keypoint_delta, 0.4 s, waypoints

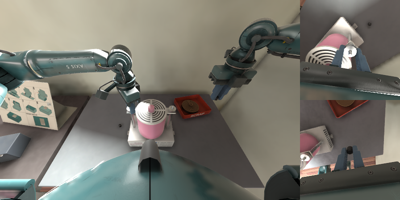R 265 274 286, 1 100 -1, 100 -1 -1, 15. L -82 328 271, 0 100 0, -54 0 84, 29. Base. Head 0 46. Camera 557, 0 72 70, 100 0 0

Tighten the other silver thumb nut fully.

R498500500516500500485500500 L500500499490500520510500480 B500500500
